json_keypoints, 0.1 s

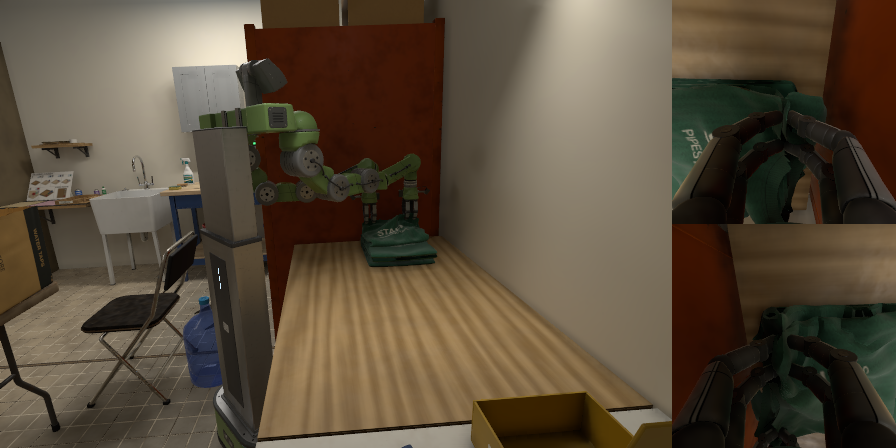R 701 -180 136, 5 6 -100, -62 -78 -8, 5, tips 18 -11 145, 18 10 144, -18 9 143, -18 -11 145. L 564 -50 123, 2 1 -100, 62 78 3, 1, tips 18 9 144, 18 -9 144, -18 -7 144, -18 7 144. Base. Camera -613 -1181 533, 63 74 -25, 75 -66 -5
{"right": {"points": [694.8, -187.1, 256.1, 708.5, -170.0, 137.5, 692.9, -189.4, 135.5], "thumb": [18.1, -11.3, 144.5], "index": [18.4, 9.6, 143.7], "middle": [-18.4, 9.0, 143.3], "ring": [-18.4, -10.9, 144.5]}, "left": {"points": [561.2, -51.9, 243.2, 570.6, -41.8, 123.5, 557.3, -58.5, 123.0], "thumb": [18.2, 8.5, 144.3], "index": [18.4, -8.8, 144.2], "middle": [-18.4, -7.0, 143.9], "ring": [-18.4, 7.3, 144.3]}, "base": [0.0, 0.0, 0.000]}

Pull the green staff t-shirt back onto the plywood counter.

{"right": {"points": [689.3, -193.4, 263.9, 702.7, -177.1, 145.4, 690.3, -192.7, 143.5], "thumb": [18.6, 8.1, 134.4], "index": [18.4, -17.3, 128.5], "middle": [-18.4, -17.4, 128.3], "ring": [-18.4, 18.1, 127.5]}, "left": {"points": [559.1, -57.1, 253.4, 566.2, -48.4, 133.5, 553.7, -64.0, 133.3], "thumb": [18.2, -11.4, 133.4], "index": [18.4, 19.2, 128.0], "middle": [-18.4, 19.7, 128.2], "ring": [-18.4, -20.3, 127.1]}}
